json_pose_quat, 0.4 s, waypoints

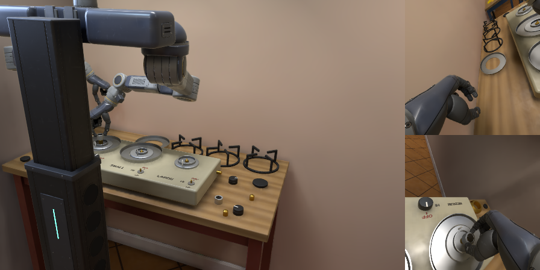R 305 219 132, 1 0 -100, -64 77 -1, 13, tips 15 28 124, 16 66 125, 7 45 63, -10 43 56, -22 42 51. L 544 378 185, 0 0 -100, -50 87 0, 21, tips 15 -29 124, 24 -65 126, 6 -64 126, -10 -40 66, -22 -39 59. Base. Camera -706 -613 637, 87 32 -37, 36 -93 3
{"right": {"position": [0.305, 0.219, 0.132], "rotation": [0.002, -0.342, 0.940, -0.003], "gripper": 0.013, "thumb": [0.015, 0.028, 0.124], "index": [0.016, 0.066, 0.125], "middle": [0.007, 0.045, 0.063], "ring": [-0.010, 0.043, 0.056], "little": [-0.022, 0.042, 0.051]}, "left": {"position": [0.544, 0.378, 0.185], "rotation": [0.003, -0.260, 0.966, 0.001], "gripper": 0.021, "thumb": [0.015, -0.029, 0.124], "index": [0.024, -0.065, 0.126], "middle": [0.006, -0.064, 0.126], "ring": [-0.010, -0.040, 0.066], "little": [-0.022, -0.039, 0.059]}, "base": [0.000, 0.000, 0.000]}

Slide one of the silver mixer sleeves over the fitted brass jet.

{"right": {"position": [0.305, 0.219, 0.111], "rotation": [0.003, -0.342, 0.940, -0.003], "gripper": 0.000, "thumb": [0.016, 0.036, 0.122], "index": [0.016, 0.057, 0.123], "middle": [0.007, 0.044, 0.063], "little": [-0.021, 0.041, 0.052]}, "left": {"position": [0.545, 0.378, 0.185], "index": [0.024, -0.066, 0.125], "middle": [0.006, -0.064, 0.125], "ring": [-0.010, -0.040, 0.065], "little": [-0.021, -0.039, 0.060]}}
